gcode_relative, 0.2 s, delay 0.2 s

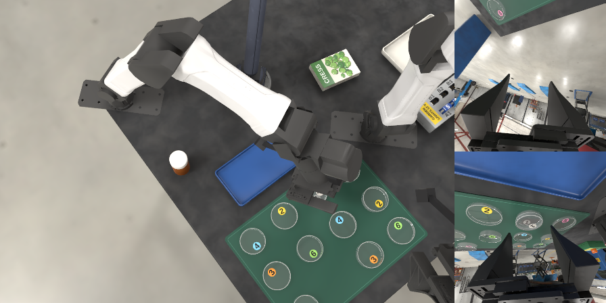R 226 160 48, 15 45 -88, -95 32 0, 75. L 407 343 220, 62 -5 -78, -14 97 -18, 75. Camera 472 20 974, -30 -5 -95, -14 99 -1

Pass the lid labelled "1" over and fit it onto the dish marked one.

T1 G91 G1 X-6.4 Y-11.4 Z27.2 A4.8 B-1.6 C-0.9 S74.5
